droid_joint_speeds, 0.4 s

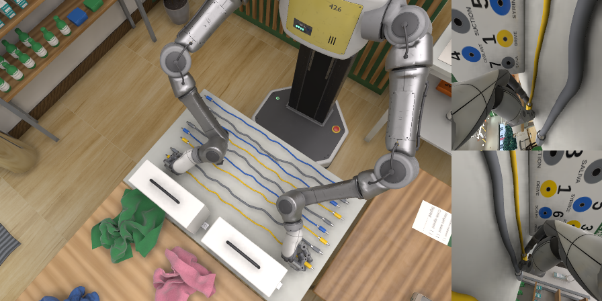R joints 65 31 -111 81 28 -94 79, 668 -281 12, -7 -82 -57, 100 -10 1, 9, tips 16 33 134, 16 68 136, 7 47 81, -11 43 72. L joints 53 39 -93 75 6 -79 61, 718 355 12, 7 81 -58, -100 9 -1, 9, tips 16 -33 134, 16 -69 136, 7 -47 80, -11 -43 71. Torso joints 794. Base. Camera 852 227 1252, -25 -26 -93, -56 83 -8

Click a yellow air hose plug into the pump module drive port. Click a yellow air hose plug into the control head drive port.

[0.00, 0.01, 0.00, 0.01, 0.00, 0.00, 0.00, 0.99, 0.003, 0.013, 0.000, 0.004, -0.016, 0.001, 0.000, 0.000, 0.000, 0.000, 0.000, 0.000, 0.00, 0.00, 0.00, 0.01, 0.00, 0.00, 0.00, 0.99, 0.002, -0.014, 0.000, 0.003, 0.015, 0.002, 0.000, 0.000, 0.000, 0.000, 0.000, 0.000, -0.001, 0.000, 0.000, 0.000]
